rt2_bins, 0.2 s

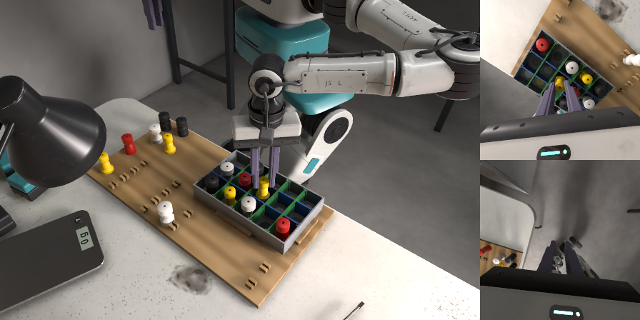R 318 -269 210, 0 0 -100, -84 -54 0, 24. L 323 370 88, 0 1 -100, 91 -41 -1, 23. Base. Camera 637 828 669, -36 -64 -68, -87 49 -1

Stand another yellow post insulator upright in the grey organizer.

0 128 128 128 128 128 128 208 128 129 116 128 129 128 179 128 128 128
